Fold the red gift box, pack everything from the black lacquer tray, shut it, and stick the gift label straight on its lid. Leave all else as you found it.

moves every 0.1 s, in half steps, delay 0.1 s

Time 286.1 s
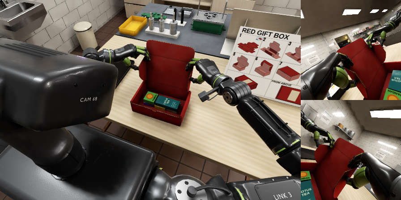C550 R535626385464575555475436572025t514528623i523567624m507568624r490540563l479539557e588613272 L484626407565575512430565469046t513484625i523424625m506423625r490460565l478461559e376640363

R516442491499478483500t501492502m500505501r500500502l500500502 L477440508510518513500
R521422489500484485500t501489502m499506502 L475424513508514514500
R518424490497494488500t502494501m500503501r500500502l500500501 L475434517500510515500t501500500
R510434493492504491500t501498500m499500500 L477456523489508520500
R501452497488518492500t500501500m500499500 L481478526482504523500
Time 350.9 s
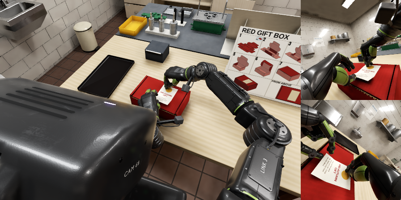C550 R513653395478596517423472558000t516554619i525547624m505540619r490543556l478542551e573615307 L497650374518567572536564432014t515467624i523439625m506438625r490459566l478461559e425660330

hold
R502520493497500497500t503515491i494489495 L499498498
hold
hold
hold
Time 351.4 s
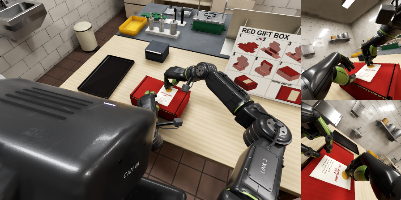C550 R513653395478596517424472558000t516556619i525547624m505540619r490543556l478542551e573615307 L496650372518567572535564432014t515467624i523439625m506438625r490459566l478461559e425661329

L502498499
hold
hold
hold
R502500493e503488501 L491468499t500511500i500489500m500489500e505504496
R504482492 L479440501500502500500e503502497
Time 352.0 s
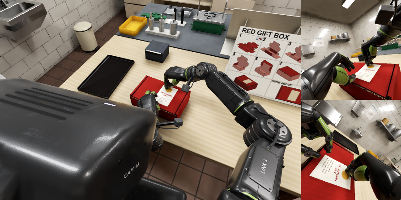C550 R513653395478596517424473558000t516556619i525547624m505540619r490543556l478542551e573615307 L496649372517567572535564432014t515467624i523438625m506438625r490459566l478461559e425661329

R509474490 L468442511500512506500t500510500e473504496
R517476488 L457462523500524513500e438498504
R523492488 L451476530499530515500e410484516
R524506490 L450478532499532515500
R514522493 L450480534499532515500
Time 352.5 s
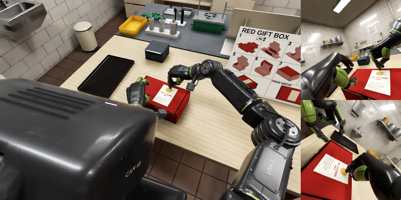C550 R517650393479597516423474559000t516556619i525546624m505540619r490543556l478542551e576611305 L487638377524569568516566427036t515479624i523428625m506427625r490459566l478461559e414660330

R505532496 L450482534500532517500
R499522498 L450480534498532518500
R499512496 L450480534497532516500
R499496498 L451482536497532516500
R498482494 L452484538497530516500
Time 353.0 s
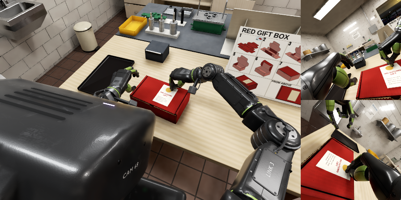C550 R519653392479596516423473558000t516556619i525546624m505540619r490543556l478542551e577614303 L474633387532575558484565426036t515479624i523428625m506427625r490459566l478461559e386646334

R489474480 L451482536497530516500
R482478466 L450480534499532515500
R479490458 L450480532499532515500
R483504462 L454480533498530513500
R490522476e508504491 L471486520498518507500
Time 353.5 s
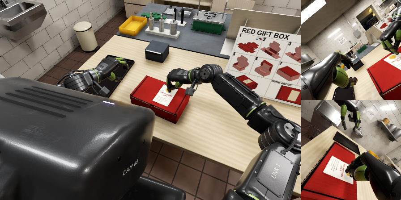C550 R515650386480597516423474558000t516556619i525546624m505540619r490543556l478542551e580611301 L461629396536581547453559434036t515479624i523428625m506427625r490459566l478461559e364624330

R497532491
R501522497 L502500499
R501506497
R501492497
R501476496
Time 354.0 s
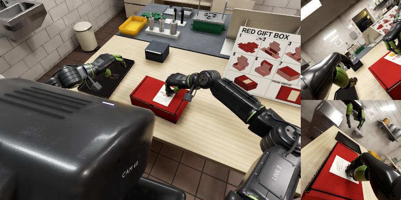C550 R514654384479597516423474559000t516556619i525546624m505540619r490543556l478542551e581612299 L459628398537582545449558436036t515479624i523428625m506427625r490459566l478461559e360618329

R492470482
R482478466
R479494458
R481506462
R490522478e504504494
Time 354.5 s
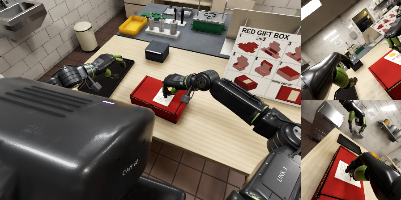C550 R510650377480597515423474559000t516556619i525546624m505540619r490543556l478542551e584610297 L459628398537582544449558436036t515479624i523428625m506427625r490459566l478461559e360618329

R497532491
R501522497
R501504497
R501488497
R499472498
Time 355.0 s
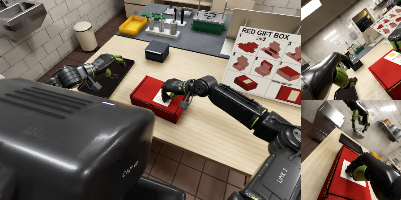C550 R509654376479597515423474559000t516556619i525546624m505540619r490543556l478542551e584611296 L459628398537582544449558436036t515479624i523428625m506427625r490459566l478461559e361618329

R486468507
R471478514
R463494517
R463508517
R478524510
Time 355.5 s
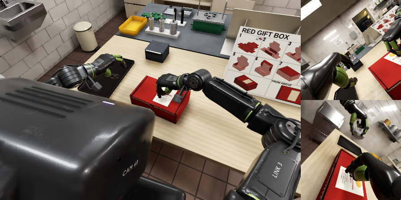C550 R503650379480597515423475559000t516556619i525546624m505540619r490543556l478542551e581609300 L459628398537582544449558436036t515479624i523428625m506427625r490459566l478461559e361618329

R494532502e490512508
R503522497
R503502497
R503488497
R503470497
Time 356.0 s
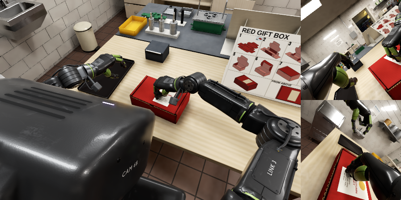C550 R501654380479597515423474559000t516556619i525546624m505540619r490543556l478542551e578610303 L459628398537582544449558436036t515479624i523428625m506427625r490459566l478461559e361618329

R508446499
R516436499
R542434500
R561442500
R549464500
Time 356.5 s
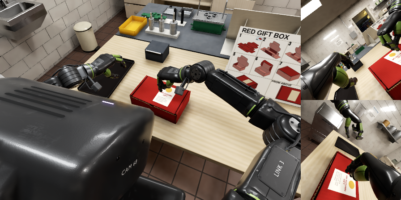C550 R507640381480597516423474559000t516556619i525546624m505540619r490543556l478542551e581605301 L459628398537582544449558436036t515479624i523428625m506427625r490459566l478461559e361618329

hold
hold
hold
hold
hold
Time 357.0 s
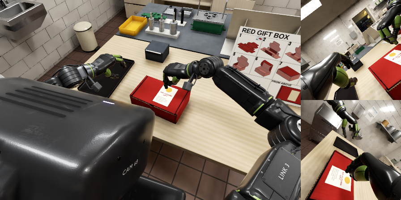C550 R511637381479597515423474559000t516556619i525546624m505540619r490543556l478542551e583604299 L459628398537582544449558436036t515479624i523428625m506427625r490459566l478461559e360618329

R503498497 L502496495
hold
hold
hold
R500528513e492510507
R497556528500502500500
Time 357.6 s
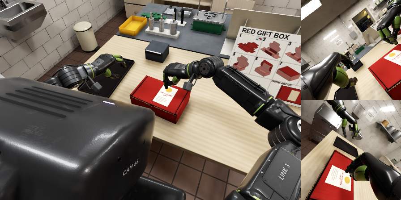C550 R511637381479597515423474559000t516556619i525546624m505540619r490543556l478542551e583604299 L459628398537582544449558436036t515479624i523428625m506427625r490459566l478461559e360618329

R497564528
R496554518
R498542507
R500530500
R499516498
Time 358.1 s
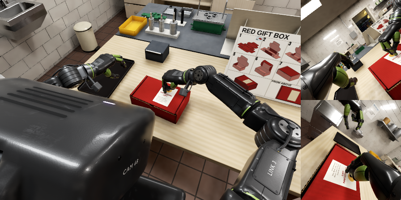C550 R510652387479597515424474559000t516556619i525546624m505540619r490543556l478542551e578612303 L459628398537582544449557436036t515479624i523428625m506427625r490459566l478461559e360619329

R494502502
R489502504
R487500505
R492490503
R498478501
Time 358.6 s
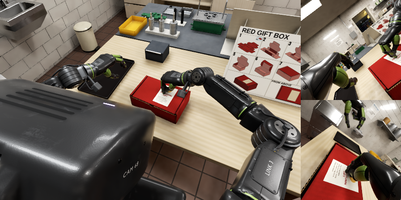C550 R509654388479597516424474559000t516556619i525545624m505540619r490543556l478542551e576613304 L459628398537582544449558436036t515479624i523428625m506427625r490459566l478461559e361619329

R492474501
R484484503e491486510
R486512503
R492532501
R499528496
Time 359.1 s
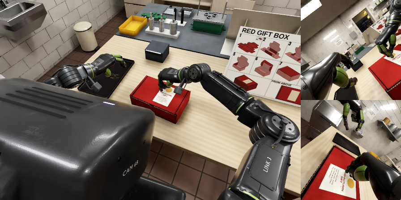C550 R506651390480597516424474559000t516556619i525545624m505540619r490543556l478542551e575611306 L459628398537582544449558436036t515479624i523428625m506427625r490459566l478461559e360618329

R502508495
R502494495
R504478499
R511472513
R517480526
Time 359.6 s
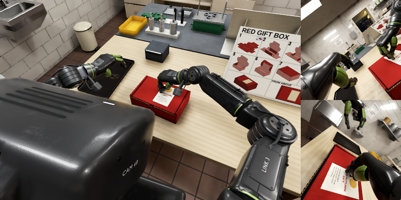C550 R506652390480597515424474559000t516556619i525545624m505540619r490543556l478542551e574611306 L459628398537582544449557436036t515479624i523428625m506427625r490459566l478461559e361619329

R521494531
R519506530
R512524517
R505532502
R503520497
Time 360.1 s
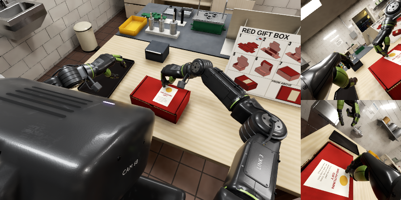C550 R510652397479597515424474559000t516556619i525545624m505540619r490543556l478542551e570613309 L459628398537582544449558436036t515479624i523428625m506427625r490459566l478461559e360618329

R502512495
R501498497e499492503
R502478495e504480501
R509452490e513472495
R514438485e518470492
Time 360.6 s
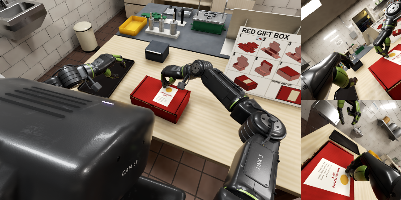C550 R510652397479597515424474559000t516556618i525545624m505540619r490543556l478542551e570612309 L459628398537582544449557436036t515479624i523428625m506427625r490459566l478461559e361618329

R510458486e513478494
Re502492499
R501498497
hold
R506494494500502500500t503513492i495491495
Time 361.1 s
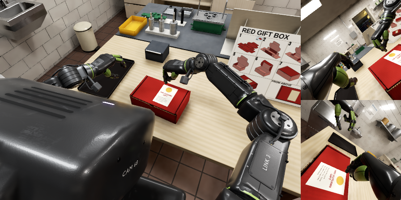C550 R511644395480597516424474559000t516556618i525545624m505540619r490543556l478542551e573608308 L459628398537582545449558436036t515479624i523428625m506427625r490459566l478461559e360618329

R531478473503512503500t502503497i497498498m500504501r500499502l500499501
R557462449506520504500t500482504i500513502m500519505r500499503l500499503
R571456436508524506500t500473506i500524502m500531506r500498508l501498507
R568458434506524506500t500467507i502524502m500529507r500499505
R567458437506524504500i501521502e558470421
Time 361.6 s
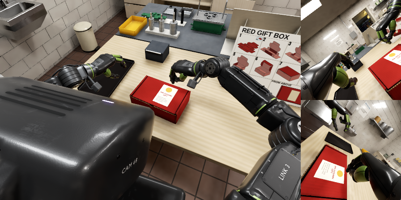C550 R521638387480595522433470567000t516556616i523550623m505544617r490541559l478540554e586605296 L459628398537582544449558436036t515479624i523428625m506427625r490459566l478461559e360618329

R566456439506526504500r500500502l500500502e552466417
R566458439506526504500t499488501i499504500m501507501l500500502
R561462443504522505500r500500502
R540474463503514503500m501502500r500500502
R514490487
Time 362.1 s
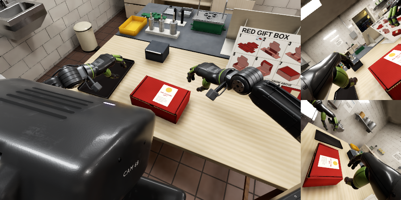C550 R539627371481593532452463579035t515522624i524571625m506572625r490541564l479539559e599598273 L459628398537582544449558436036t515479624i523428625m506427625r490459566l478461559e360619329

Rr500499501
R498500501
hold
hold
hold
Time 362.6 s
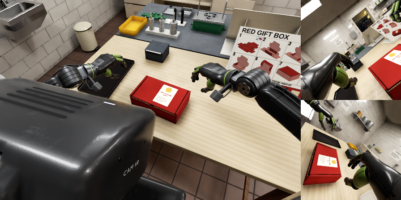C550 R541626370482593532453463580036t515521624i524572625m506572625r490540566l479539560e600598270 L459628398537582544449557436036t515479624i523428625m506427625r490459566l478461559e361619329

hold
hold
hold
hold
hold
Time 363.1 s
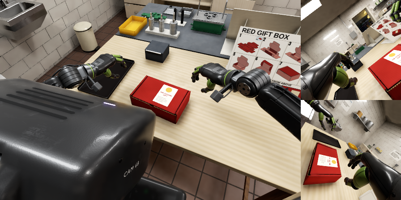C550 R541626370482593532453463580036t515521624i524572625m506572625r490540566l479539560e600598270 L459628398536582544449558436036t515479624i523428625m506427625r490459566l478461559e361619329

hold
hold
hold
hold
hold
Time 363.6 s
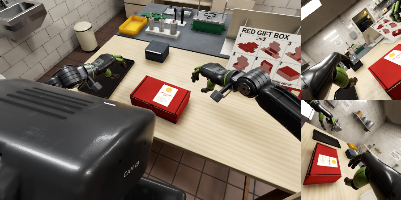C550 R541626370482593532453463580036t515521624i524572625m506572625r490540566l479539560e600598270 L459628398537582544449558436036t515479624i523428625m506427625r490459566l478461559e361619329

done
